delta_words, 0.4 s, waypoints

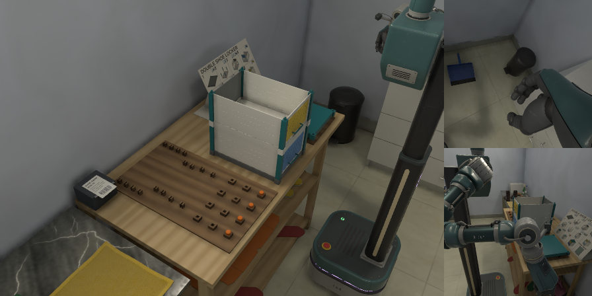R 804 968 1931, -9 96 -25, -2 25 97, 21, tips 15 28 124, 23 64 125, 7 65 125, -10 40 66, -21 39 60. Base. Camera 2010, 0 64 77, 100 0 0

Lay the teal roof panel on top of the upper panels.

R left 146 down 68 near 43 tipnear 9 cw 13 tipleft 1 close 1t500501500i499500500m500500500r500500499l500500500 B500500500
